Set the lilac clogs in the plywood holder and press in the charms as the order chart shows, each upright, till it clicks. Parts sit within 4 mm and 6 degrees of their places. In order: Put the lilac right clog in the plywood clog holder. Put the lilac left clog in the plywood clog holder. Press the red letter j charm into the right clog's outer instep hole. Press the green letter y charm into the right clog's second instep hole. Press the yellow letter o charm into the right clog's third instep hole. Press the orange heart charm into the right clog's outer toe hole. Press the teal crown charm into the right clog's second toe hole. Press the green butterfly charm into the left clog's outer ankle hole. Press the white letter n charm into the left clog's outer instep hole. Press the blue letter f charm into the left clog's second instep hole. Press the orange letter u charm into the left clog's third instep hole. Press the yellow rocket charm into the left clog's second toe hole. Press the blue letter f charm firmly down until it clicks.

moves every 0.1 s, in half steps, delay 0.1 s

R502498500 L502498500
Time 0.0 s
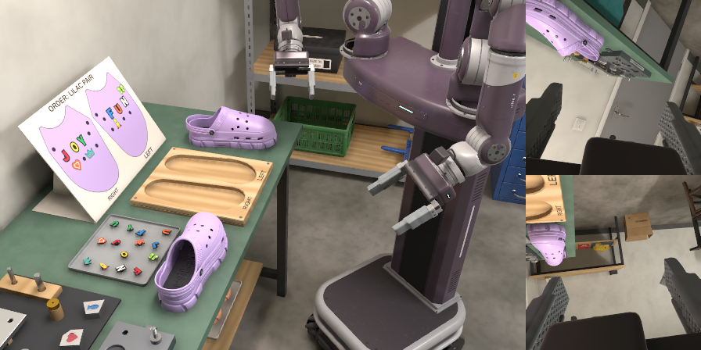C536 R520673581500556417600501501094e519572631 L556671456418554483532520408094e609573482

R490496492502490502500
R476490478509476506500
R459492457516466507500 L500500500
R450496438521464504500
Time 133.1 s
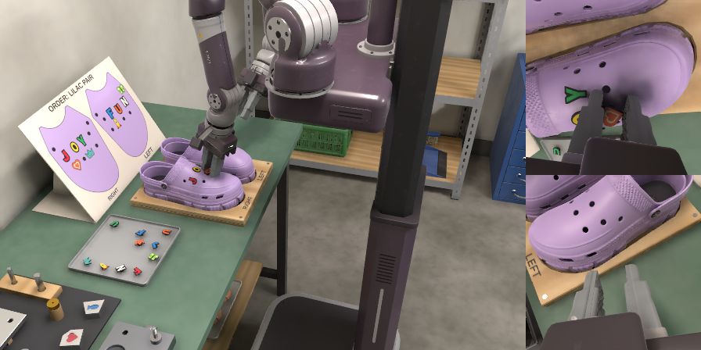C536 R482693592452571447422494562024e512583621 L464700536478597511571524433022e472576534

hold
L500502500
hold
hold
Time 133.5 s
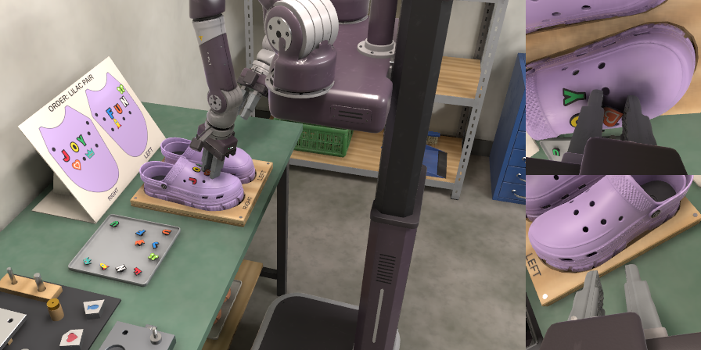C536 R482693592452571447422494562024e512583621 L464701536477597511571524433022e472577534

L500500498
L500500498500500500510
L500500498500500500507
hold
hold
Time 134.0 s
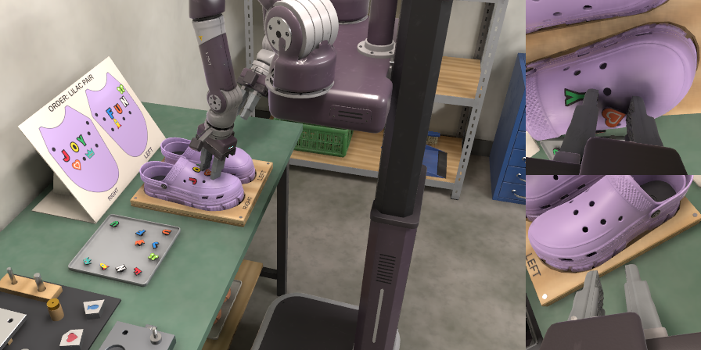C536 R482693592452571447422494562024e511583621 L463701536477597511571524433029e472577534

L504498497
L506490497
L505482495500496500500
L503484493506474499500
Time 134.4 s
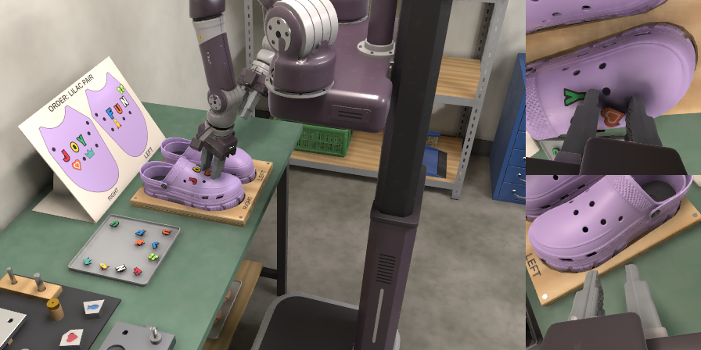C536 R482693592452571447422494562024e512583621 L464700536477597511571524434029e473575534

L499494494511452496500
L499498494513440493500
L499498494511442494500
L499498494507462497500
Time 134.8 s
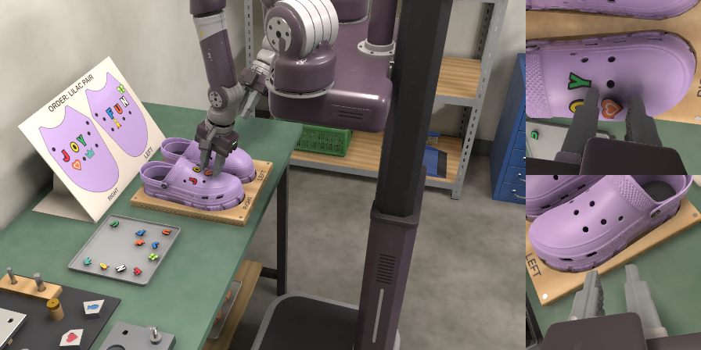C536 R482693592452571447422494562024e512583621 L464699535477597511587525458029e473575533

hold
hold
hold
hold
hold
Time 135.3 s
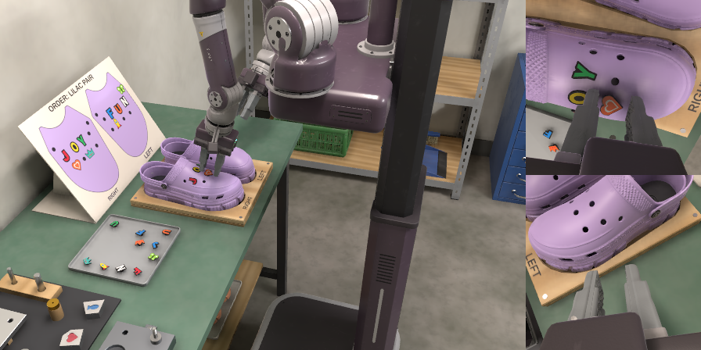C536 R482693592452571447422494562024e512583621 L464698534477597510593525474029e473574533

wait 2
L501498494500500500478
L501498494502498500500
hold
L500502498
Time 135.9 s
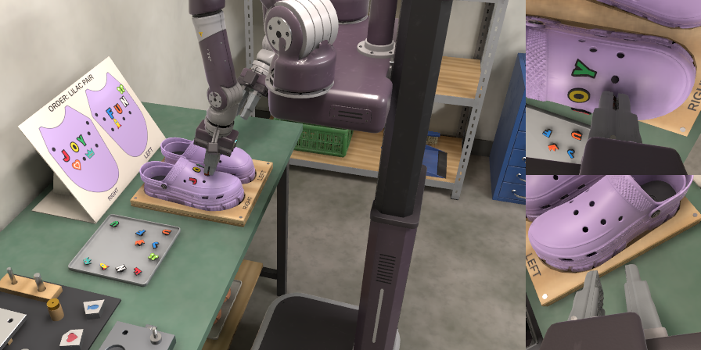C536 R482693592452571447422494562024e512583621 L464698534477597511594525475003e472574532

L500504498
hold
L502504498
L500506498
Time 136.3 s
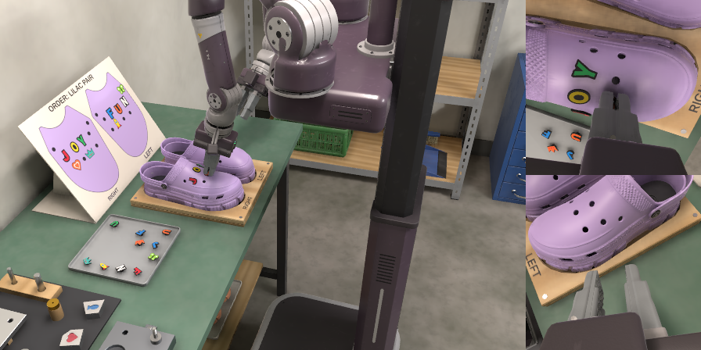C536 R482693592452571447422494562024e512583621 L463699534477597511594525475003e472575532

hold
hold
hold
L502504498493500505500
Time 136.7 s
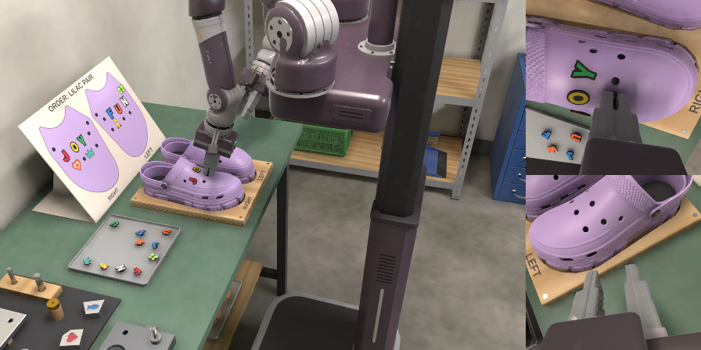C536 R482693592452571447422494562024e511583621 L463699534477597511593525475003e472575532

L500504498486498511500
L500504500481496516500
L502504500479496518500
L500504500479494518500
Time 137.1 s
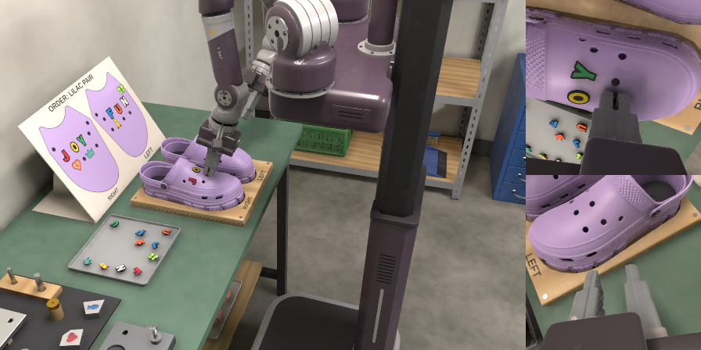C536 R482693592452571447422494562024e511583621 L463699534469595500592530474003e477576538

L500504500483494517500
L501504496494496509500
L502506489504500499500
L503506483511500492500
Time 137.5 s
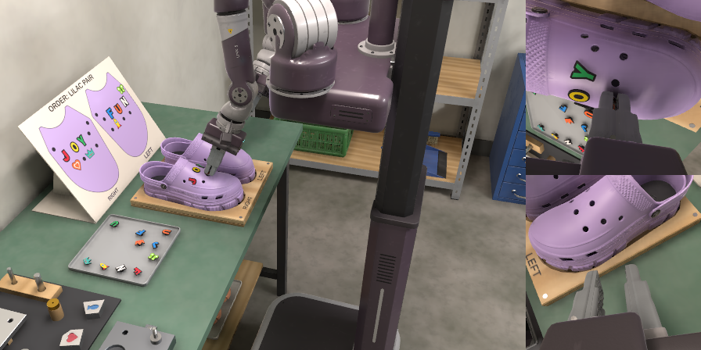C536 R482693592452570447422494562024e511583621 L464700534461592491590536474003e483579545

L503506481516500489500
L499508482520500488500
L495508483520500488500
L495508485513498491500
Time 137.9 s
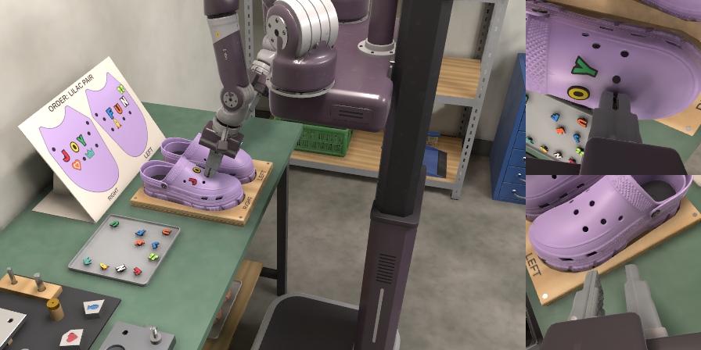C536 R482693592452570447422494562024e511583621 L464699533466594503591534477003e479578539

L498508488503498495500
hold
hold
hold
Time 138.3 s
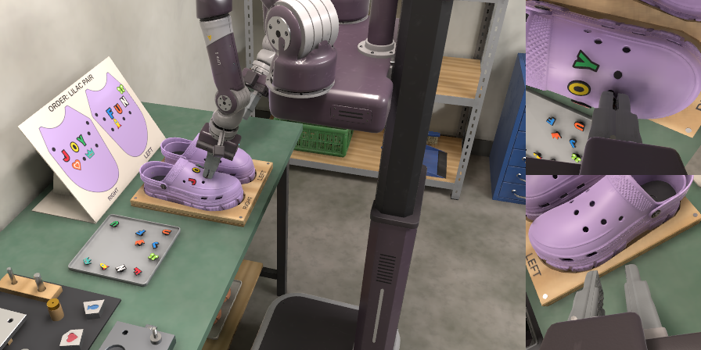C536 R482693592452570447422494562024e511583621 L463700532468595507592532479003e475577535

L499506494494500501500
L497506493
L494508489503500495500
L493510485514500489500
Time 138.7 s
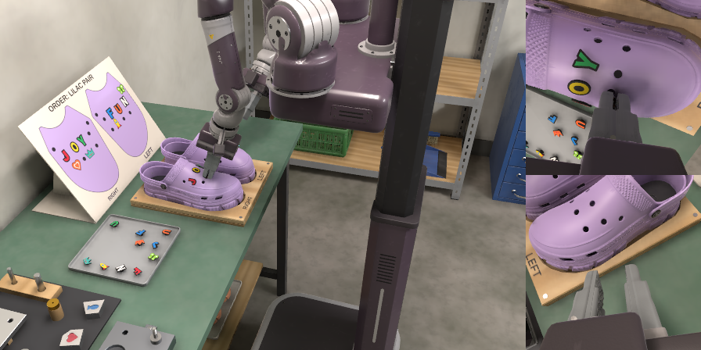C536 R482693592452570447422494562024e511583621 L463700531468595505592532478003e476577536

L491510483521502484500
L491512483523502481500
L491512485525502481500
L494512489523502483500
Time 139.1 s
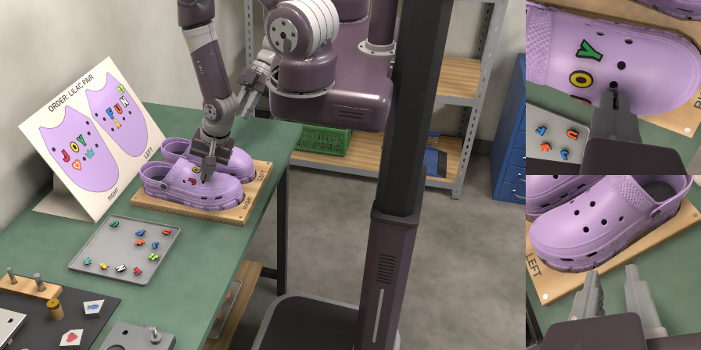C536 R482693591452571447422494562024e511583621 L461700529479596520595525481003e467577525

L495512495514502489500
hold
hold
L500506500
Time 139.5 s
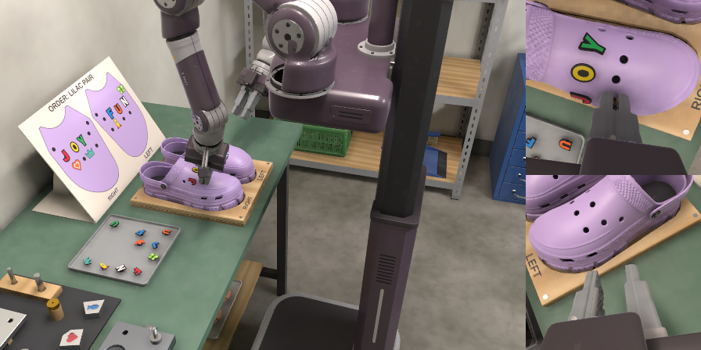C536 R482693591452571448422494562024e511583621 L460701527485595529596521482003e460579515

L500506500500500500500
L498504500504500497500
L496502499506502497500
L492506500509502496500
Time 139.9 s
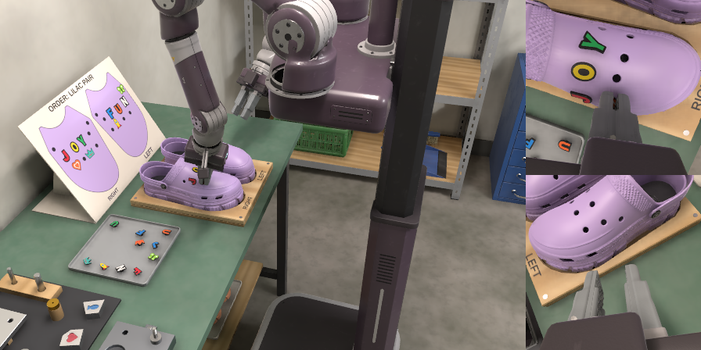C536 R482693591452571447422494562024e511583621 L460701527486594530596520482003e459579515

L490506500511502494500
L492506500
L492506500
hold
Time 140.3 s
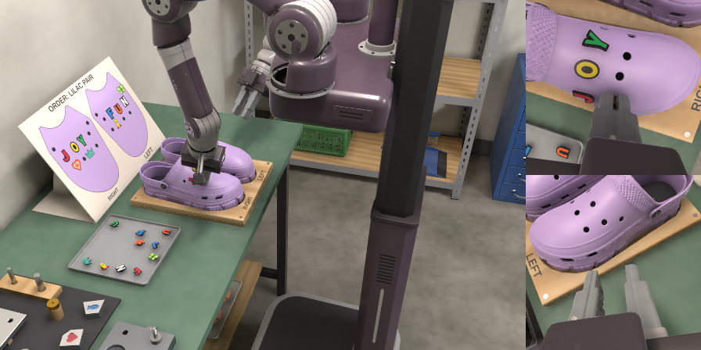C536 R482693591452571448422494562024e511583621 L459701527490593536597518481003e456580510

hold
L495508507493490503500
L498510513485482507500
L497512515482482512500
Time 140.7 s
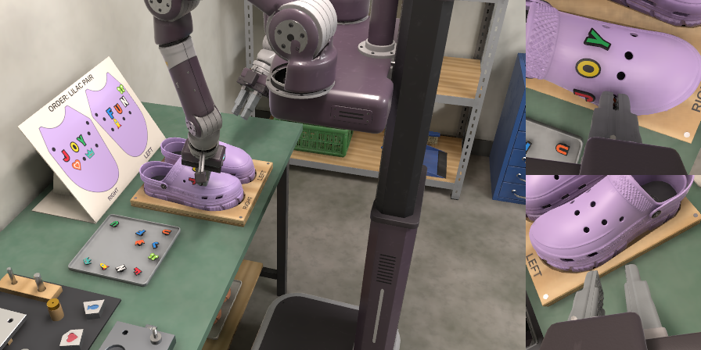C536 R482693591452571448422494562024e511583621 L459701527487594532597518485003e456580511

L495514515486490511500
L494514513493496507500
hold
hold
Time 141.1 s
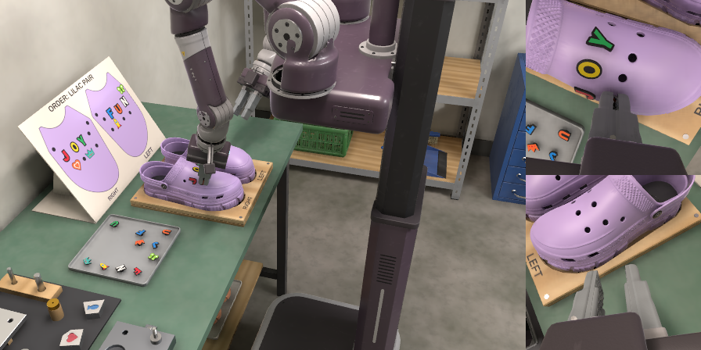C536 R482693591452571448422494562024e511583621 L460702528479595522597523490003e463579520

hold
L495514515500506488500
L495514517496510478500
L495514519495512474500
